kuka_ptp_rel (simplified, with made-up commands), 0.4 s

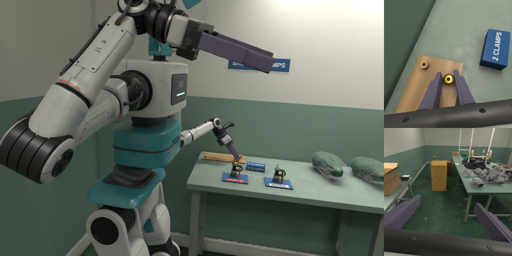R joints 3 75 61 141 79 -88 -135, 398 -379 1303, 96 -1 -29, -4 -99 -11, 128. L joints -5 19 59 91 35 -72 146, 343 669 771, 56 24 -79, 39 -92 0, 27. Torso joints 384. Base. Camera 376 -888 1285, -20 95 -22, 98 21 5

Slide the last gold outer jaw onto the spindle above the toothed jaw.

R: PTP_REL {A1 -0.03, A2 -0.04, A3 -0.02, A4 0.09, A5 -0.05, A6 0.01, A7 0.04}
L: PTP_REL {A1 2.34, A2 -0.33, A3 -6.17, A4 7.74, A5 -0.58, A6 -6.70, A7 2.33}
L: GRIP(0.8)
